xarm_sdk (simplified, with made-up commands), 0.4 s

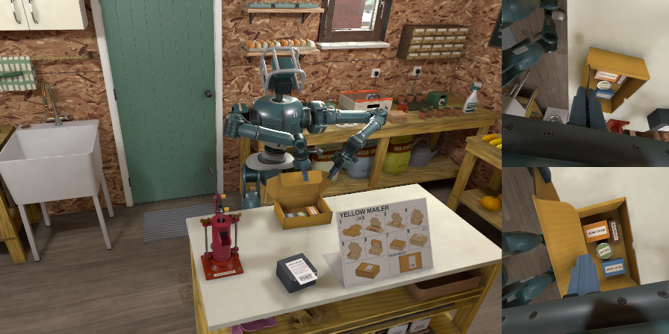R 393 64 204, -1 27 -96, 100 5 0, 0. L 350 205 179, 1 -49 -87, 100 4 -1, 2. Base. Camera 1770 -471 1090, -85 16 -50, 17 98 3
right.set_servo_cartesian([393.4, 63.7, 203.8, 179.9, -15.5, 92.7])
right.set_gripper_position(0)
left.set_servo_cartesian([349.5, 205.4, 178.6, -179.5, 29.6, 92.4])
left.set_gripper_position(16)
base.move(0.0, 0.0, 0.0)

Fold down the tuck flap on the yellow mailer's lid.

right.set_servo_cartesian([396.5, 20.8, 251.1, 179.8, -18.7, 92.8])
right.set_gripper_position(116)
left.set_servo_cartesian([350.1, 205.3, 178.6, -179.5, 29.6, 92.6])
left.set_gripper_position(0)
